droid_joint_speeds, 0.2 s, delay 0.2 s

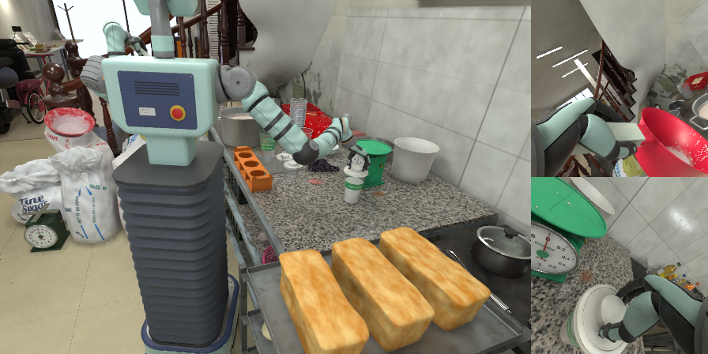R joints -16 44 32 89 43 -98 99, 207 -709 166, 0 0 -100, -9 -100 0, 43, tips 13 10 105, 18 66 106, 3 65 106. L joints 51 21 24 113 68 -126 52, 539 305 549, 47 -19 -86, -88 -6 -47, 27, tips 13 -18 105, 18 -57 105, 4 -58 105. Torso joints 371. Base. Camera -989 -380 731, 88 5 -47, 7 -100 3

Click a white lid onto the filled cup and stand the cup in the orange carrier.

[0.00, 0.03, 0.11, 0.10, 0.13, -0.19, 0.01, 0.65, -0.002, -0.028, 0.015, -0.001, 0.020, 0.008, -0.003, 0.010, 0.006, 0.00, 0.00, -0.01, 0.00, -0.01, 0.00, 0.00, 0.86, 0.000, 0.000, 0.000, 0.000, 0.000, 0.000, 0.000, 0.000, 0.000, 0.001, 0.000, 0.000, 0.00]
